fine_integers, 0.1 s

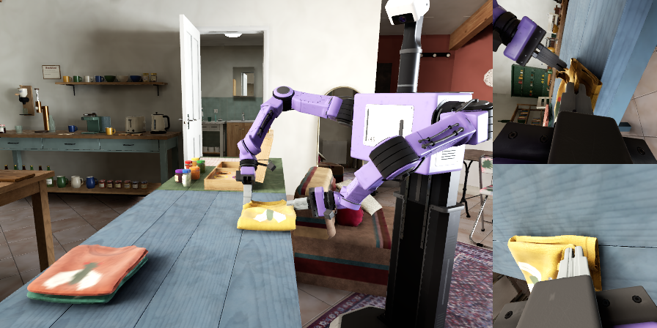R 549 -208 841, 20 36 -91, -44 -80 -41, 3. L 415 -130 836, 78 -59 -20, -20 7 -98, 4. Base. Camera 1021 829 1197, -40 -90 -19, -91 41 0
54859,-20840,84066,-26391,6835,-1453,266,41455,-13023,83550,-9943,18444,-15600,432,0,0,0

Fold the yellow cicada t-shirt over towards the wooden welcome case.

54719,-21205,84184,-26384,6841,-1465,1466,41405,-13034,83561,-9930,18448,-15604,457,3,0,-1
